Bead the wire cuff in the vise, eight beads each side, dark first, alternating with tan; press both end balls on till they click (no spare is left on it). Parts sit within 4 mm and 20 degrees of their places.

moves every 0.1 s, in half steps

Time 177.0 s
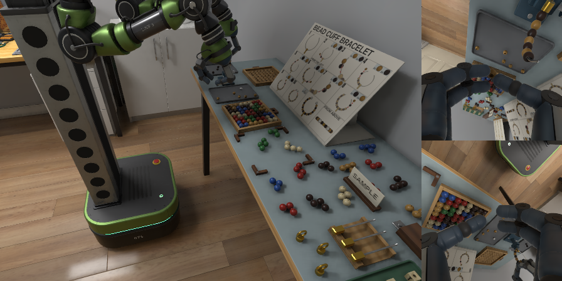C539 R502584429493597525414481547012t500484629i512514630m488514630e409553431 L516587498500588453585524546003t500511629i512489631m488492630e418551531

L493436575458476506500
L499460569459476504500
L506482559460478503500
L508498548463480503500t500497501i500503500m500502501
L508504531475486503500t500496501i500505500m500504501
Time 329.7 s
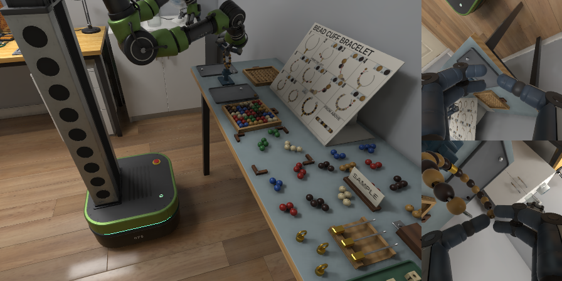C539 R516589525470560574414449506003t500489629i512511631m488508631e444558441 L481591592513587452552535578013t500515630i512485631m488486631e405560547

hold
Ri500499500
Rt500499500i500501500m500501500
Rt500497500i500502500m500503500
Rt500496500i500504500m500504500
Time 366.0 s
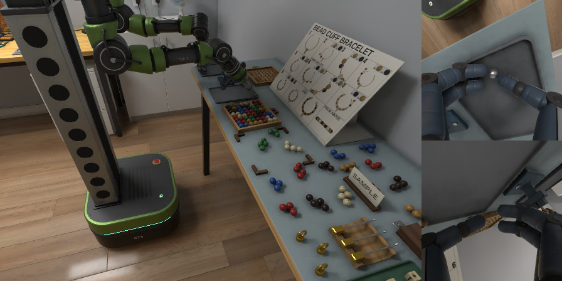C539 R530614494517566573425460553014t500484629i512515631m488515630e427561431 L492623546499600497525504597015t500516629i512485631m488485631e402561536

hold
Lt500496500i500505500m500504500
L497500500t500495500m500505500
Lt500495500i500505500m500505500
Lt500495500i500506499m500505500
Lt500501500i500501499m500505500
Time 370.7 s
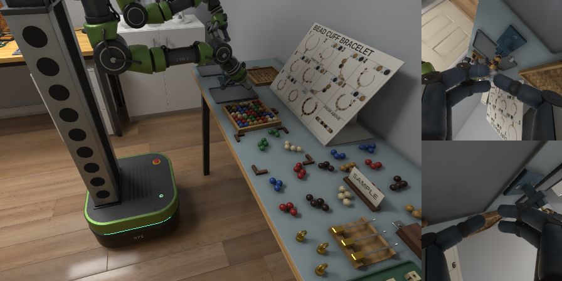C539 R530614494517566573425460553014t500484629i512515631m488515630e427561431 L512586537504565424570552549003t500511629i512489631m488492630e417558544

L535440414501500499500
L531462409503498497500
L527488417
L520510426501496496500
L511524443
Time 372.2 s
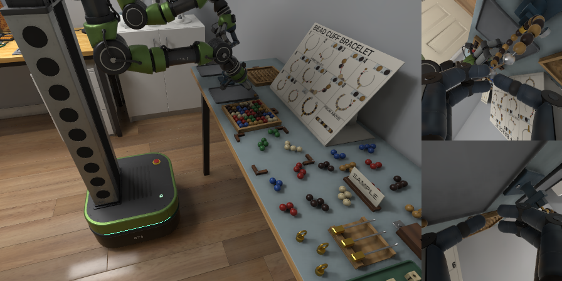C539 R530613493517566573425460553014t500484629i512515631m488515630e427561431 L520584514507566425570550551003t500511629i512489631m488492630e419558539

R518478490
R528470486
R537462483
R541458482
R540462483
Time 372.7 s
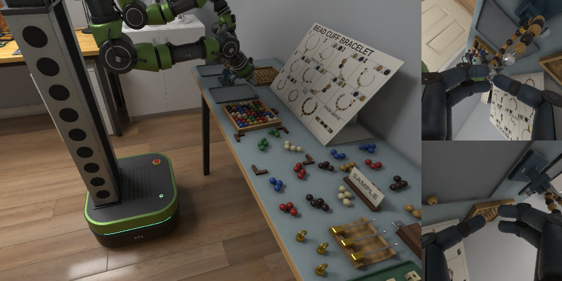C539 R537607491517566573425460553014t500484629i512515631m488515630e431561432 L520584514507566425570550551003t500511629i512489631m488492630e419558539

R534466486
R524476490
R513482493
R507490496
hold
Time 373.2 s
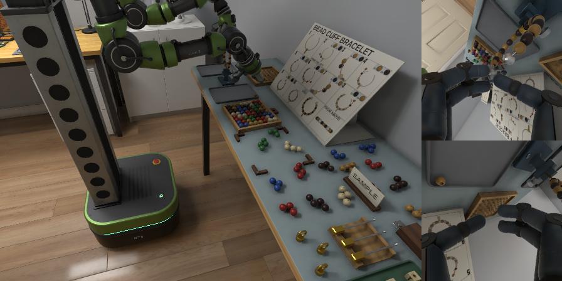C539 R541603489517566573425460553014t500484629i512515631m488515630e435560433 L520584514507566425570550551003t500511629i512489631m488492630e419558539

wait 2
Li500504498
L499500499m500501499
L500502497499500499500
L499502496497498497500
L499504496
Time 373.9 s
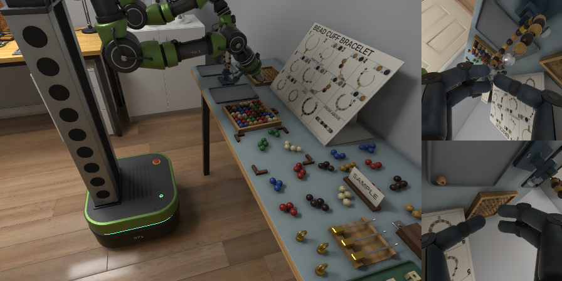C539 R541603489517566573425460553014t500484629i512515631m488515630e435560433 L520584514508566425570550551002t500511629i512489631m488493630e419558539

L499504496497498497500
L500504494497498497500
L499504493497498497500
L499504493497498497500
L497504494497498497500
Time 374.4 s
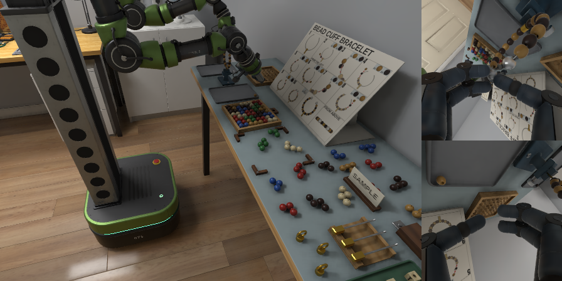C539 R541603489517566573425460553014t500484629i512515631m488515630e435560433 L520585512510564424570549551002t500511629i512489631m488493630e418558538

L499504496497498497500
L500504494497498497500
L501504493
L500506492
L500506492
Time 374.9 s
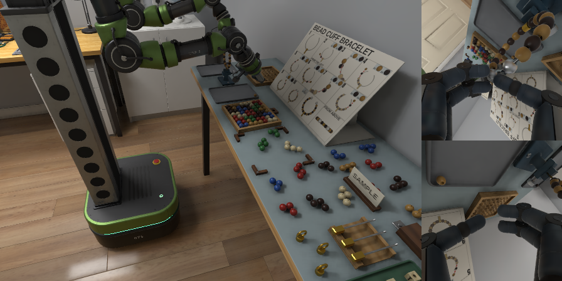C539 R541603489517566573425460553014t500484629i512515631m488515630e435560433 L521587511512563423570549551002t500511629i512489631m488493630e417558538

L499506493
L499504493
hold
hold
hold
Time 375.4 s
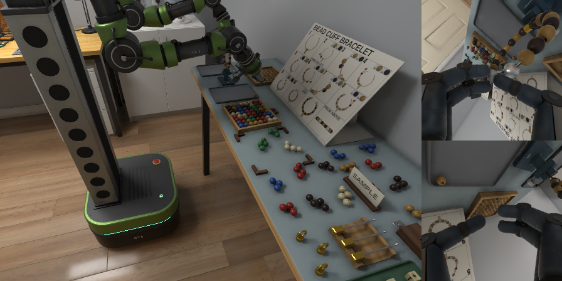C539 R541603489517566573425460553014t500484629i512515631m488515630e435560433 L521587510512563423570549551002t500511629i512489631m488493630e417559538

L499500499497500500500t500497499i500505498
Lt500493497i500508496m500504498
L500502497494502500500t500489493i500511493m500507496
L501504496494504500500t500489493i500512493m500507496
L500504494493504501500i500513492
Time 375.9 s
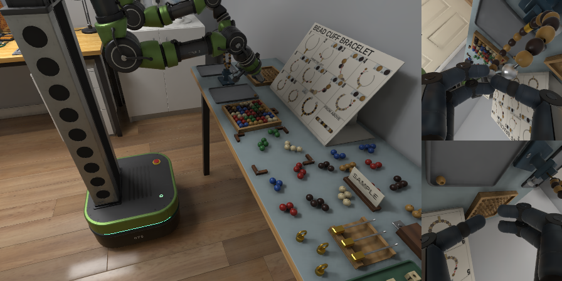C539 R541603489517566573425460553014t500484629i512515631m488515630e435560433 L521588510511561421571551549000t500507627i512489631m488498627e417558538

L500504492493504501500t500492496i500514492
L500506492492504503500t500493497
R499498499 L500508489492504503500
L500508489493504501500
L500508486493504501500
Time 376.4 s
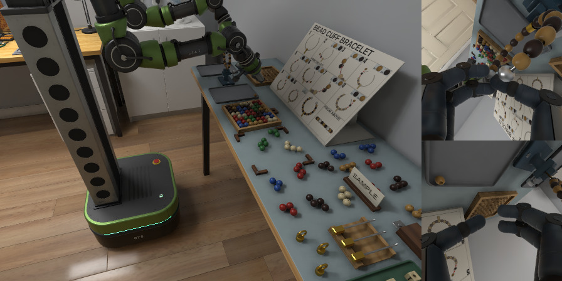C539 R541603489517566573425460553014t500484629i512515631m488515630e435560433 L521588510508556418571554544000t500506627i512489631m488498627e419558539

L500510486
hold
L500508486t500495498i500514492m500502499
hold
hold
L500506489494496497500
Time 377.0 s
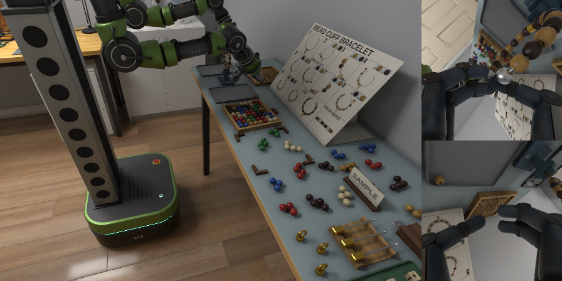C539 R541603489517566573425460553014t500484629i512515631m488515630e435560433 L521588509507555417572555542000t500506626i512488630m488498627e419558539

L500506489490494496500t500496500
L500506489487500499500
L499506487487508504500
L500506486493516510500
L500506486501518513500t500499502i500512494m500499501
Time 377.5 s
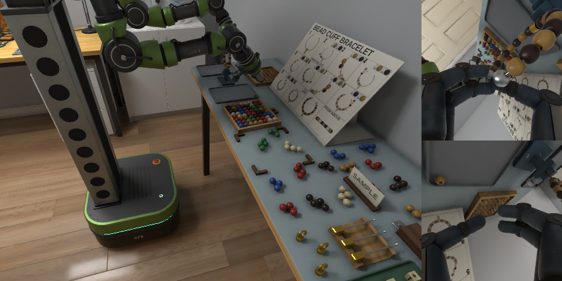C539 R541603489518566573425460553014t500484629i512515631m488515630e435560433 L521588509503549413572559536000t500506626i512488630m488498627e420557540

L500506486510516513500t500501503i500510495m500498502
L500506486517512511500
L499506484521506507500i500512494
L500506486523502503500
L500504492523496500500t500496498m500500499
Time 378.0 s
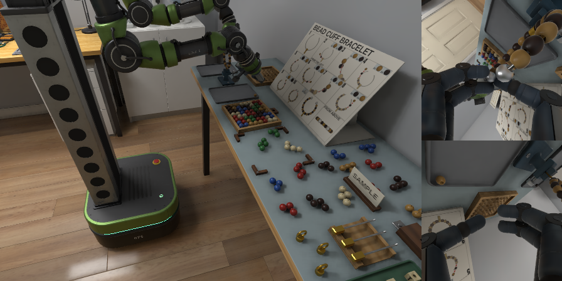C539 R541603489518566573425460553014t500484629i512515631m488515630e435560433 L521589508495559419571559539000t500510630i512489628m488497628e425556539

L501502493520494497500t500494497m500501499
L501502493514494497500t500494496
Lt500493496
hold
Lt500492495i500511496m500502499
hold
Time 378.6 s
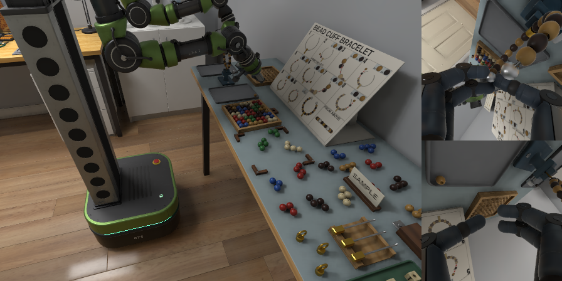C539 R541603489517566573425460553014t500484629i512515631m488515630e435560433 L521589508498565424570555546000t500509630i512489628m488498627e424556538

hold
L501502496t500491494i500512496m500502499
hold
hold
Lt500490494i500513496m500502499
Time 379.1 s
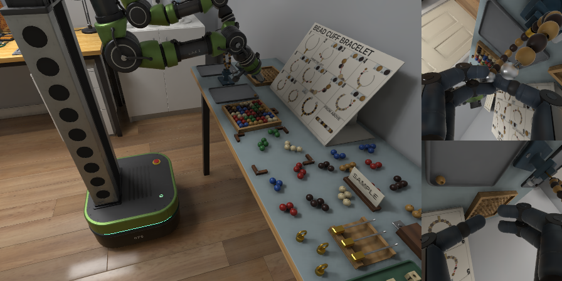C539 R541603489517566573425460553014t500484629i512515631m488515630e435560433 L521589508498565424570555546000t500509629i512489628m488499627e424556538

L500500497
L497498497
hold
hold
L497500497
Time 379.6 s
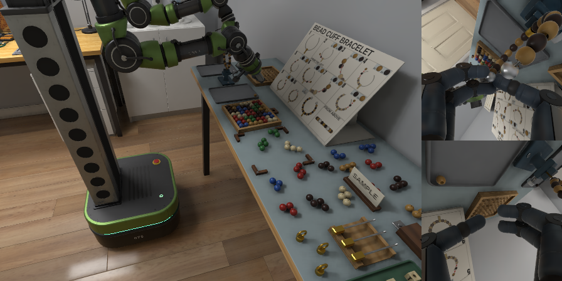C539 R541603489517566573425460553014t500484629i512515631m488515630e435560433 L521589509498565424570555546000t500509629i512489629m488499627e424556538

hold
Lt500489492
hold
hold
hold
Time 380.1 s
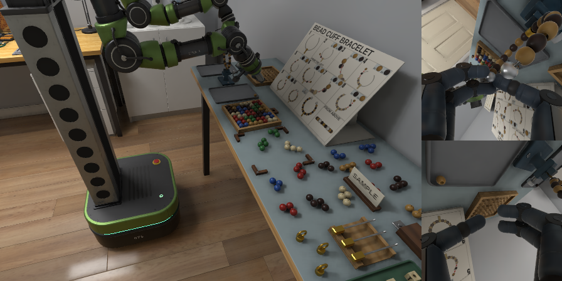C539 R541603489517566573425460553014t500484629i512515631m488515630e435560433 L521589509498565424570555545000t500509629i512489629m488499627e424556538

L497498497
L497498500
hold
L497498500
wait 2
L497498500
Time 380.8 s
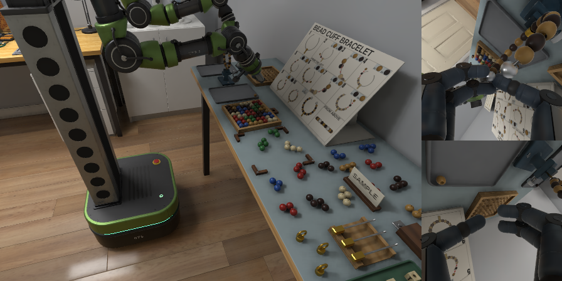C539 R541603489517566573425460553014t500484629i512515631m488515630e435560433 L521589509498565424570555545000t500509629i512489630m488499627e424556538

hold
hold
L497496500
hold
hold
hold
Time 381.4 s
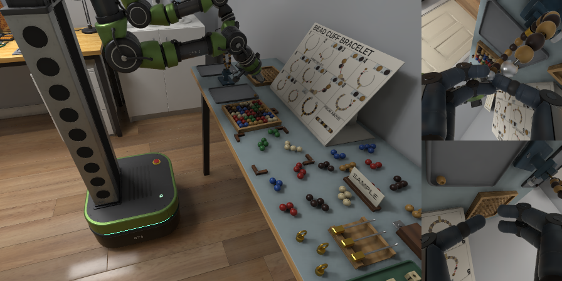C539 R541603489517566573425460553014t500484629i512515631m488515630e435560433 L521589509498565424570555545000t500509629i512489630m488499627e424556538

hold
L497498500
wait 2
L496498501
hold
L497496503
L497496503
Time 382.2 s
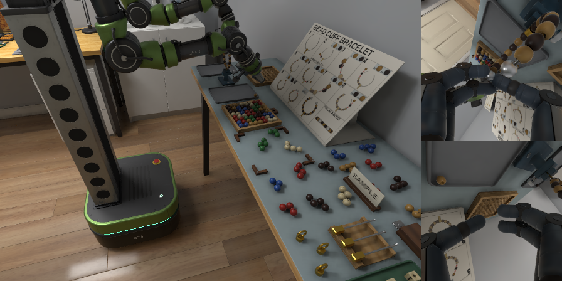C539 R541603489517566573425460553014t500484629i512515631m488515630e435560433 L521589509498565424570555545000t500509629i512489631m488499627e424556538

hold
hold
hold
hold
L497496503t500493496i500511495m500500499
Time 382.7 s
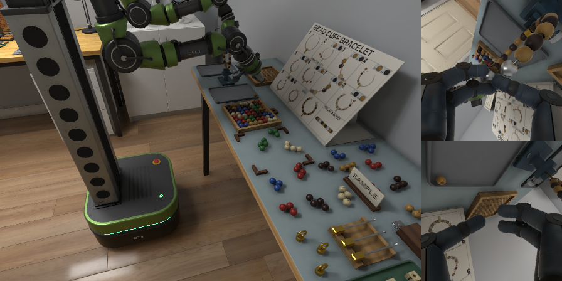C539 R541603489517566573425460553014t500484629i512515631m488515630e435560433 L520588510498565424570555545000t500508628i512488631m488499627e424556538

L497494506t500494497i500510495m500499501
L496490510t500496497i500509495m500498501
L494488514t500496498i500509495m500498501
L494486517t500497498m500498501
L494486517t500497499i500508496m500498501
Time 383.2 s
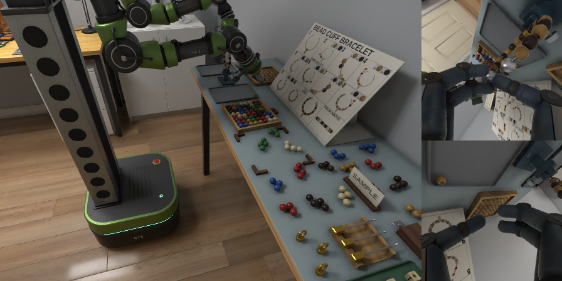C539 R541603489517566573425460553014t500484629i512515631m488515630e435560433 L520587512498565424570555546000t500509629i512488632m488497628e424557539

L496486513
L496490510
Li500507496m500499501
L497496503
Lt500497498
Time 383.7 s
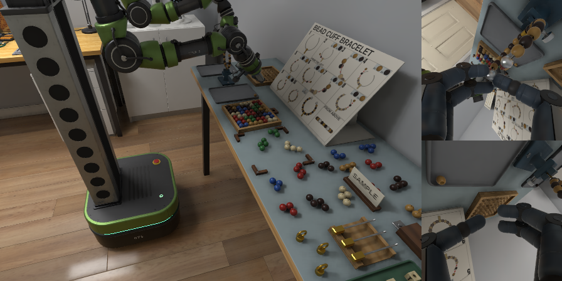C539 R541603489517566573425460553014t500484629i512515631m488515630e435560433 L520585513498565424570555546001t500510630i512489631m488496629e424556539

hold
hold
L497494506i500506497m500499500
L497488511501500499500t500498499
L499476524504500499500
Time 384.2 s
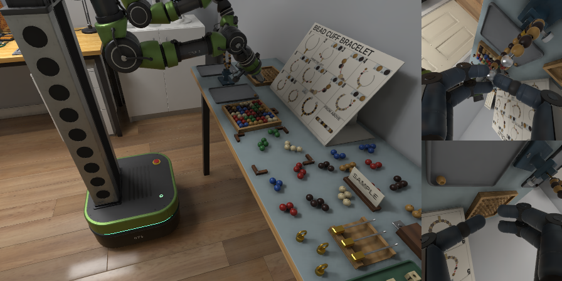C539 R541603489517566573425460553014t500484629i512515631m488515630e435560433 L520585514498565424570555546001t500510630i512489631m488495629e424556539

L503468537510500499500i500505497m500499500
L503464554518500499500m500499501
L503466568527500499500t500498499i500505498
L493486575535500499500
L480512576540500500500m500499500
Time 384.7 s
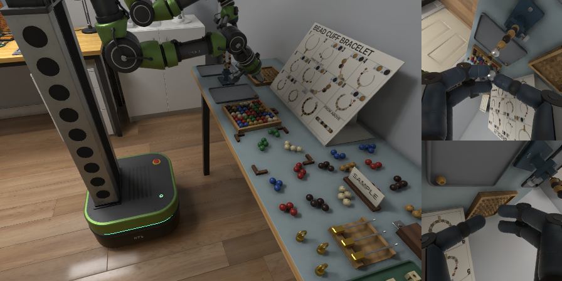C539 R541603489517566573425460553014t500484629i512515631m488515630e435560433 L520579525499575434571547552002t500511630i512489631m488494630e426555541

L467542572542500500500
L459562566542498500500
L459576558542498500500
L462586547542500500500
L467590535541500501500
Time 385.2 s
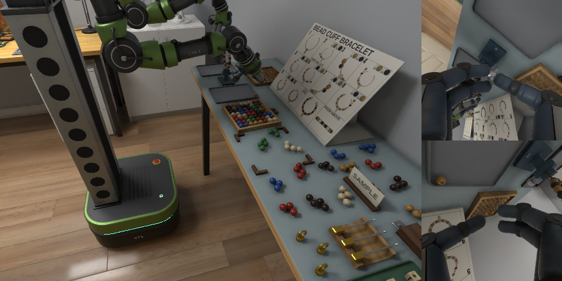C539 R541603489517566573425460553014t500484629i512515631m488515630e435560433 L513591539500591458570530564003t500511630i512489631m488493630e418558540

L472594525541500501500
L475592517538500501500i500504498
L476586513535500501500
L479578510530500501500
L482570510525500500500
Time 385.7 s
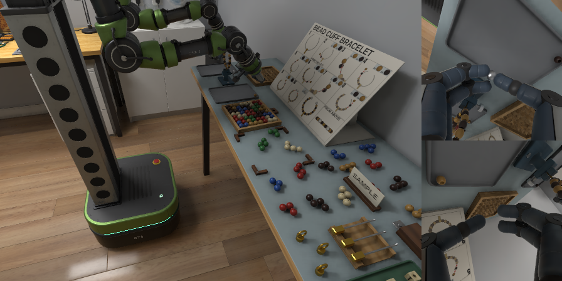C539 R541603489517566573425460553014t500484629i512515631m488515630e435560433 L508610544498598482570514570003t500511630i512489631m488493630e411560537

L487560507520500500500
L490550504516500501500
L493540501
L496530501
L497522500501500499500
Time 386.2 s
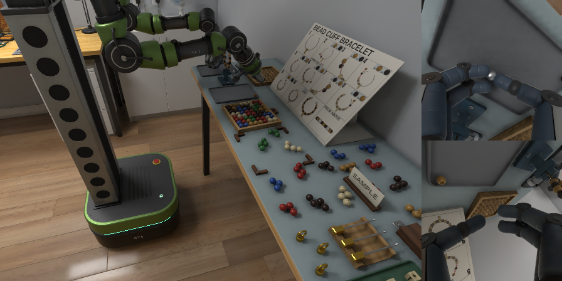C539 R541603489517566573425460553014t500484629i512515631m488515630e435560433 L507620545497600492570508571003t500511630i512489631m488493630e410560536

L497514500
L497510500
L497506500
hold
hold
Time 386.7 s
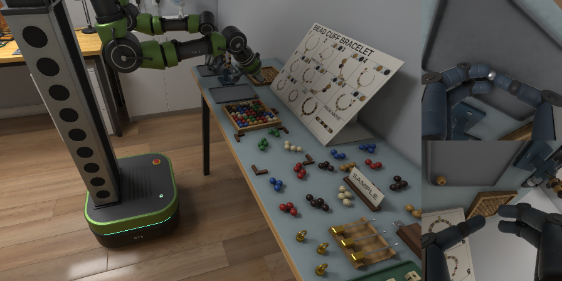C539 R541603489517566573425460553014t500484629i512515631m488515630e435560433 L507623545498600492570507571003t500511630i512489631m488493630e409560536

hold
Lt500499499i500502499
Lt500500501i500501500
Lt500502500i500499500m500498500
Lt500503500i500497500m500497500
Lt500505500i500496499m500495500
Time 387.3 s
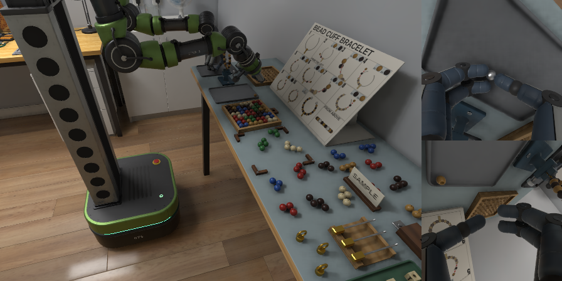C539 R541603489517566573425460553014t500484629i512515631m488515630e435560433 L507623545498600492570507571006t500512630i512487632m488492630e409560536

Lt500505500i500496499m500494500
Lt500505500i500498499m500495501
Lm500496501
Li500501500
hold
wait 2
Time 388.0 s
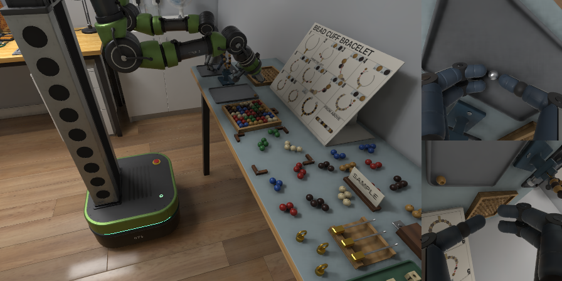C539 R541603489517566573425460553014t500484629i512515631m488515630e435560433 L507623545498600492570507571016t500518629i512485631m488485630e409560536

L500498500507500496500
L501498499514500492500
L500498497520500489500t500499500
L500498497521500487500
hold
